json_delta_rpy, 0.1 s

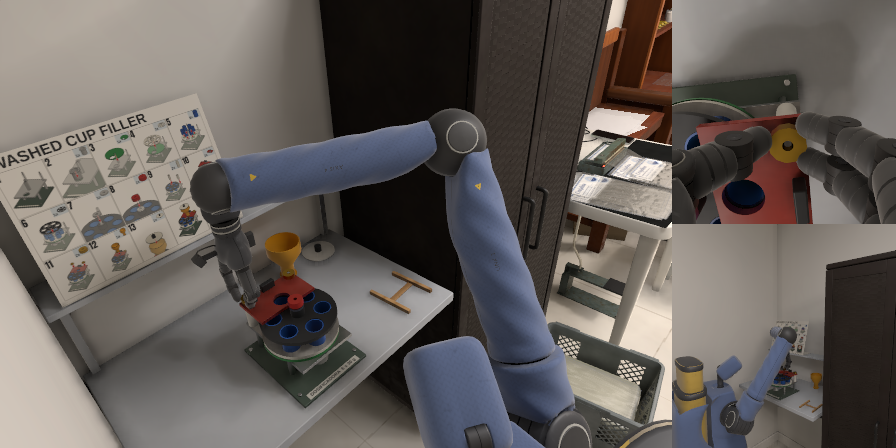R 638 60 175, 0 -1 -100, 100 -4 0, 18, tips 0 -21 176, 15 18 177, -15 21 178. Base. Camera -143 290 838, 71 -45 -54, -58 -81 -10

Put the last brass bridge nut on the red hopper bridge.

{"arm": {"position": {"x": 0.0, "y": -0.3, "z": 3.0}, "rotation": {"roll": 0.0, "pitch": -0.1, "yaw": 4.1}, "grip": 0.13, "thumb": {"thumb_x": 0.0, "thumb_y": -2.4, "thumb_z": 0.1}, "index": {"index_x": 0.0, "index_y": 1.9, "index_z": 0.1}, "middle": {"middle_x": 0.0, "middle_y": 2.2, "middle_z": 0.1}}}
